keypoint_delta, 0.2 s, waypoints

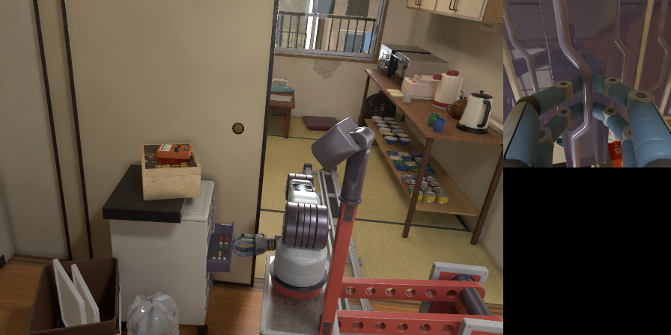R -2 1094 1555, -99 13 0, 13 99 0, 2, tips 18 -9 145, 18 9 146, -18 9 146, -18 -9 145. Base. Camera 1469, 3 41 91, 100 -7 0

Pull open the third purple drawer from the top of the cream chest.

R557500500500507499499498499t500523487i500466477m500466477r500534478 B500500500
